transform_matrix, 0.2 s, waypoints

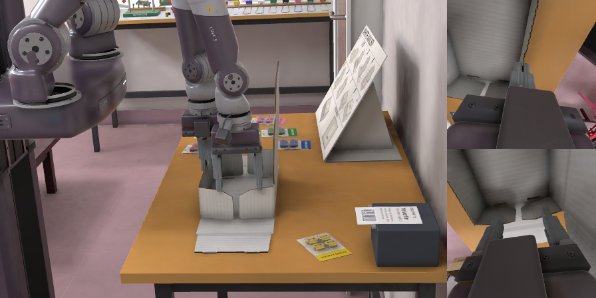R 418 -125 82, 2 1 -100, 100 1 2, 71. L 333 21 72, 0 0 -100, -100 0 0, 3. Base. Camera 550 -1542 652, -11 94 -33, 99 9 -5
right matrix: -0.008 1.000 0.018 0.418 1.000 0.008 0.007 -0.125 0.007 0.018 -1.000 0.082; gripper: 0.071
left matrix: -0.001 -1.000 0.001 0.333 -1.000 0.001 0.003 0.021 -0.003 -0.001 -1.000 0.072; gripper: 0.003
base: 0.000 0.000 0.000

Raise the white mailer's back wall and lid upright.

right matrix: -0.007 1.000 0.004 0.416 1.000 0.007 0.006 -0.126 0.006 0.004 -1.000 0.076
left matrix: -0.001 -1.000 -0.008 0.333 -1.000 0.001 0.001 0.022 -0.001 0.008 -1.000 0.067; gripper: 0.024
